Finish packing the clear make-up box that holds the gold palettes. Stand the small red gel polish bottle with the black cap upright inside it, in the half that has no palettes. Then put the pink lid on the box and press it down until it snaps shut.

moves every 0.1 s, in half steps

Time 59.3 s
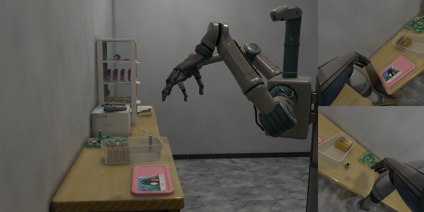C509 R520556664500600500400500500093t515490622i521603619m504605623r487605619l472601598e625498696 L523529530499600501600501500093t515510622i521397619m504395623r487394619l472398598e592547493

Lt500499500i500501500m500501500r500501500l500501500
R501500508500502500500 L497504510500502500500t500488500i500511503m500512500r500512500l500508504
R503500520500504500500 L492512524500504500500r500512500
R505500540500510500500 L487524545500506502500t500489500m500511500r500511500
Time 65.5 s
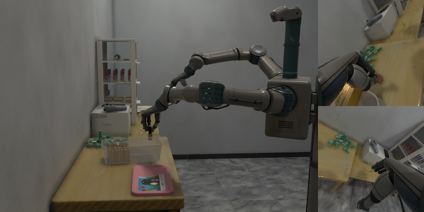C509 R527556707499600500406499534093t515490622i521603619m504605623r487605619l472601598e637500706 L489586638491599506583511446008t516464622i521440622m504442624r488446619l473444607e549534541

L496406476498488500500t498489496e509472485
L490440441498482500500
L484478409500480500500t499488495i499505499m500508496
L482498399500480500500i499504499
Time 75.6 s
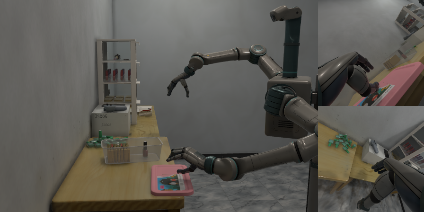C509 R527556707499600500406499534093t515490622i521603619m504605623r487605619l472601598e637500706 L518601544426556539549583474041t515480622i521425623m504424623r487424620l473423607e638561493

L537506510503470510500e569554543
L535506512503470508500e546522527
L533508510501468508500e520496507
L534510508501466508500e510494503
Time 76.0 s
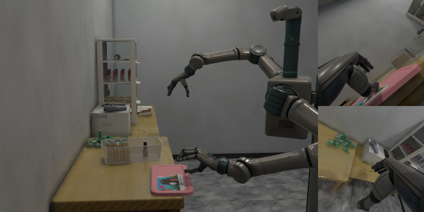C509 R527556707499600500406499534093t515490622i521603619m504605623r487605619l472601598e637500706 L524602546416549524547587486041t515480622i521425623m504424623r487424620l473423607e648567499

L534510506501466508500e506504504
L534510506499468508500e502512506
L530516508499470508500e496522506
L518534505502478506500e476526498
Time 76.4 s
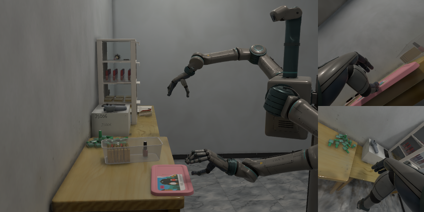C509 R527556707499600500406499534093t515490622i521603619m504605623r487605619l472601598e637500706 L532605546410543500543590500041t515480622i521425623m504424623r487424620l473423607e649569500

L504552502500488504500e456524491
L484544501e443516484
L466524500500500500500e437508482
L462510498e441500482
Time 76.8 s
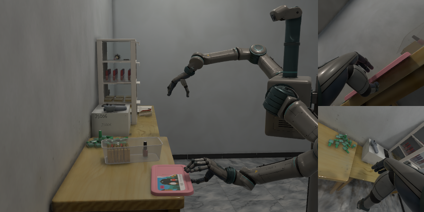C509 R527556707499600500406499534093t515490622i521603619m504605623r487605619l472601598e637500706 L529614546409541495541591503041t515480622i521425623m504424623r487424620l473423607e637573497

L466502498e447494483
L480498499e469494490
hold
hold
